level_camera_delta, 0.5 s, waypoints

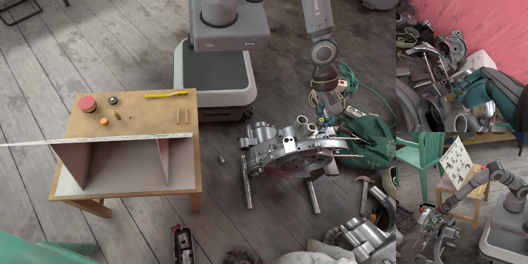R 383 609 378, -2 100 -5, 45 -3 -89, 3, tips 13 31 104, 20 45 105, 4 49 105. Base. Camera 1099, -1 88 48, 100 1 0

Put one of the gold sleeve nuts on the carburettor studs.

R500504500499500500497t499509497i499497499m500493497 B500500500
